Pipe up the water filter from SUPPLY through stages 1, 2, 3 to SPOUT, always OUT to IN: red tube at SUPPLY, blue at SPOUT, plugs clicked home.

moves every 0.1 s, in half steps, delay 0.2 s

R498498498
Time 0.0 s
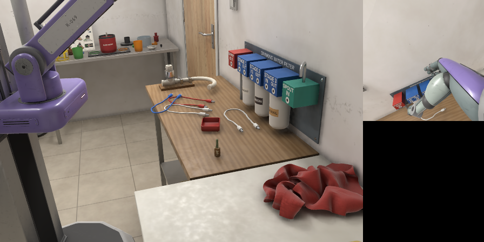C524 R515510571531560574593498462093t515490622i521603619m504605623r487605619l472601598e452499541

hold
Ri501500500r500493502l500498501
Ri502500500m501500500r500464501l501481507
Rm502500500r501442485l504457503
Rm502500500r503440464l509440482
Ri501500500r504463462l509453467
Rr503485473
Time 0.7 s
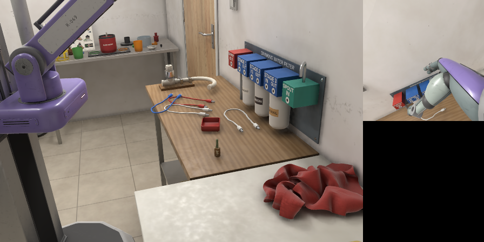C524 R515510571531560574593498462093t515490622i523603619m505605623r487556614l474569605e452499541

Rr501497492l502495488
Rr500499494l502498494
R503508492500504502500t500504500i500497501m500496500
R507524481500508506500t500507500i500494502m500493500
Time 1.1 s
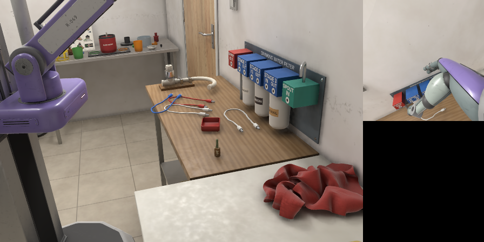C524 R515510571531560574593498462093t515490622i524603619m506605623r491532582l481533574e452499541

R512546471503514510500t500510500i500491503m500490500r500500499
R517568463503522516500t500511500i500492502m500489500
R519582458502528520500t500511500i500491502m500489500
R519590456502530520500t500511500i500491501m500489500
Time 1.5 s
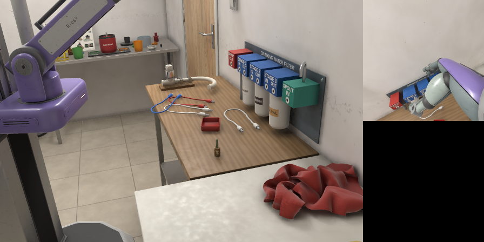C524 R517518567534560572589503455082t515499622i524596621m506596623r491531578l482532571e453505539

R519594456500532520500t500510500i500490501m500489500
R521594456500532520500t500507500i500490500m500490500
R521594458498532520500t500505500i500496500m500495500
R521598458497532518500t500505500i500497500m500497500
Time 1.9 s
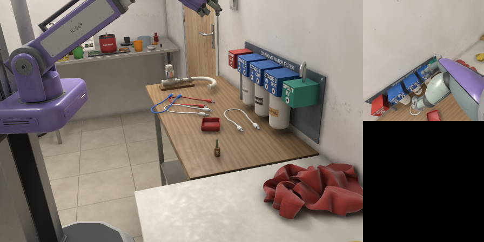C524 R521535559539564566578515439059t515511622i524585623m506584623r491531579l482532571e456514539

R517596459497532516500t500499500i500499500
R513596457495534516500t500501499i500495500m500495499r500500498l501500499
R508596455493534517500t500498500i500499500m500499500r500500499l500501500
R504598455493534515500t500502500i500498500
